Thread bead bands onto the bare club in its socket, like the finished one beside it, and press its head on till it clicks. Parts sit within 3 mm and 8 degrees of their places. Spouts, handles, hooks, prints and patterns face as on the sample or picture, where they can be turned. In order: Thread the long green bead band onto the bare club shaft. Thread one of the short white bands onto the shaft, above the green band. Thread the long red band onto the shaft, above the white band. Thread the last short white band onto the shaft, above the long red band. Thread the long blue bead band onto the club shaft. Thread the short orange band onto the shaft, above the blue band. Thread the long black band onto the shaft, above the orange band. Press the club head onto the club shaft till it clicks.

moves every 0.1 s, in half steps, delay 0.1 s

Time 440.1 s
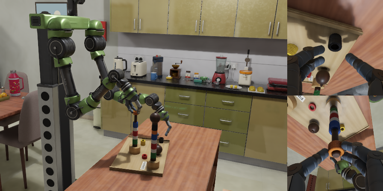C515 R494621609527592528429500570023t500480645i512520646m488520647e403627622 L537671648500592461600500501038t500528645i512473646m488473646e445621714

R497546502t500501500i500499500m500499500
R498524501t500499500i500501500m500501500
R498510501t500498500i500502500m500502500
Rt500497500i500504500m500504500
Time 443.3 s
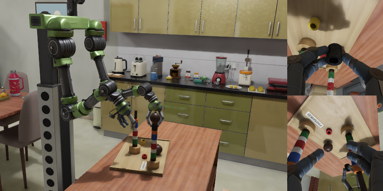C515 R487633580527592528429500570042t500470645i512529647m488529647e399627618 L523649634499592461600499495023t500520644i512479646m488481646e442621710

L439376446500508500500
L439376449501508502500
L439376449501508502500
L436378449501508502500
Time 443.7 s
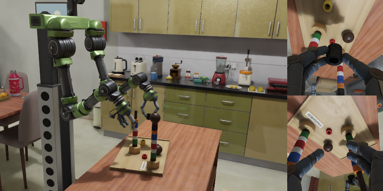C515 R487633580527592528429500570042t500470645i512529647m488529647e399627617 L514630626497592461600499491023t500520644i512479646m488481646e443619704

L434382445500510500500
L426394441498510501500
L425412439498510501500
L432438446
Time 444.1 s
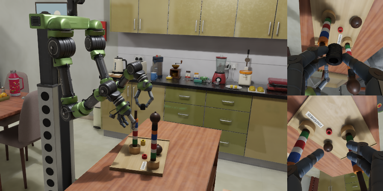C515 R487633580527592528429500570042t500470645i512529647m488529647e399627617 L504613617495592461599500486023t500520644i512479646m488481646e445615695

L445462459500506500500
L465480475
hold
hold
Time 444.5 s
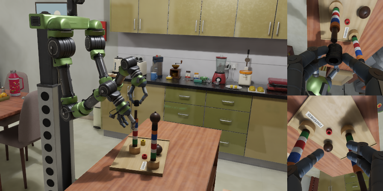C515 R487633580527592528429500570042t500470645i512529647m488529647e399627618 L496607610494592461599500483023t500520644i512479646m488481646e444612689

hold
hold
L497512502
L497524502
L496536505
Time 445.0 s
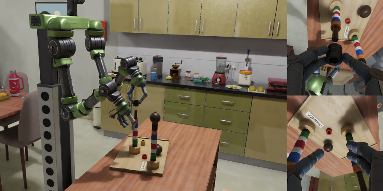C515 R487633580527592528429500570042t500470645i512529647m488529647e399627617 L495607610494592461599500483023t500520644i512479646m488481646e444612689

L498540504
L498540504
L498542504
L498554504
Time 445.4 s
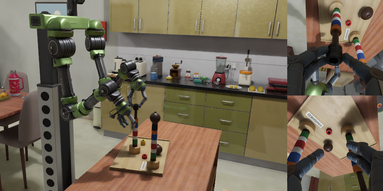C515 R487633580527592528429500570042t500470645i512529647m488529647e399627618 L495613610494592461599500483023t500520644i512479646m488481646e442614691

L498566504
L498566504
L498556504t500495499i500505499m500504499
L499536503t500498500i500502500m500501500
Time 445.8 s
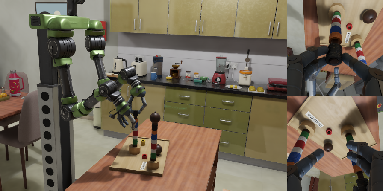C515 R487633580527592528429500570042t500470645i512529647m488529647e399627617 L495623610494592461599500483023t500520644i512480646m488481646e440616695

Lt500501500i500499500m500499500
Lt500502500i500498500m500498500
Lt500503500i500496500m500497500
Lt500504500i500495500m500496500
